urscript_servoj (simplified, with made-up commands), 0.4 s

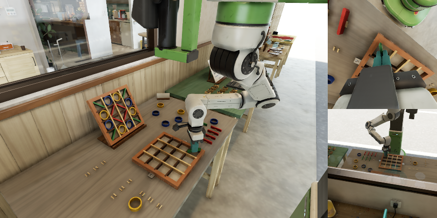R joints 113 59 -138 142 -145 95 -3, 436 -48 43, -5 -5 -100, -71 70 0, 6. Torso joints 527. Base. Camera 175 571 650, 51 -70 -51, -80 -60 2
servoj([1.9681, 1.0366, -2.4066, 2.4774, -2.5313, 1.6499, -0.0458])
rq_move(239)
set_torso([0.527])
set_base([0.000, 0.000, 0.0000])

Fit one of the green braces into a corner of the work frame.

servoj([1.9997, 1.0473, -2.4309, 2.4632, -2.5457, 1.5790, -0.0728])
rq_move(254)
set_torso([0.526])
